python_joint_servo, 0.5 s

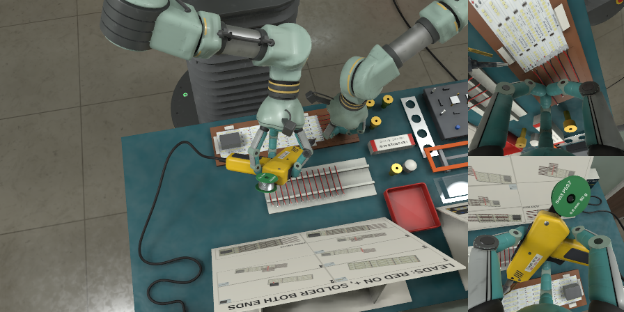R joints 109 3 -116 103 -147 97 24, 578 -4 175, 67 -19 -72, -51 -82 -26, 63, tips 0 -42 146, 33 19 146, -34 20 146. L joints 98 38 -122 110 -115 74 -129, 456 199 21, 0 0 -100, -100 0 0, 0, tips 0 9 132, 6 -4 132, -6 -4 132. Torso joints 338. Base. Camera 859 -129 951, -38 5 -92, 18 98 -2
right.servo_j([1.906, 0.057, -2.033, 1.792, -2.568, 1.699, 0.417])
right.gripper.move(0.063)
right.move_thumb(0.000, -0.042, 0.146)
right.move_index(0.033, 0.019, 0.146)
right.move_middle(-0.034, 0.020, 0.146)
left.servo_j([1.711, 0.664, -2.125, 1.927, -2.000, 1.287, -2.253])
left.gripper.move(0.000)
left.move_thumb(0.000, 0.009, 0.132)
left.move_index(0.006, -0.004, 0.132)
left.move_middle(-0.006, -0.004, 0.132)
torso.move(0.338)
base.move(0.000, 0.000, 0.000)

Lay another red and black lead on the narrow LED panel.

right.servo_j([1.908, 0.056, -2.033, 1.793, -2.567, 1.700, 0.416])
right.gripper.move(0.049)
right.move_thumb(0.001, -0.012, 0.137)
right.move_index(0.005, -0.010, 0.129)
right.move_middle(-0.019, 0.009, 0.141)
left.servo_j([1.684, 0.657, -2.129, 1.913, -2.015, 1.270, -2.245])
left.move_thumb(0.000, 0.007, 0.130)
left.move_index(0.003, -0.001, 0.130)
left.move_middle(-0.003, -0.002, 0.129)
